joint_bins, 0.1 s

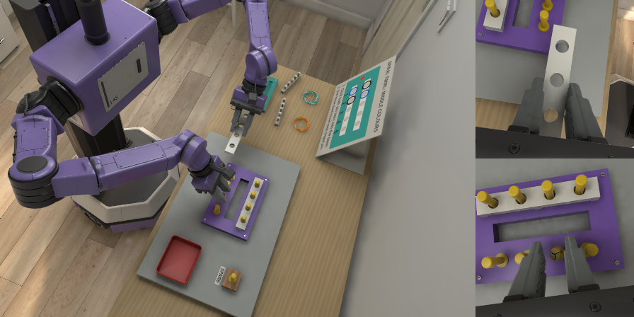R joints 122 40 65 108 -73 -71 -106, 570 -111 78, 49 12 -86, 25 -97 0, 25. L joints 123 48 68 107 108 67 -47, 499 77 116, 12 -53 -84, -98 -21 0, 27. Torso joints 572. Base. Camera 745 -526 1057, -18 47 -86, 83 54 12

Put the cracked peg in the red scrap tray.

128 128 127 128 127 129 128 68 128 128 128 128 128 128 128 41 128 128 128 128
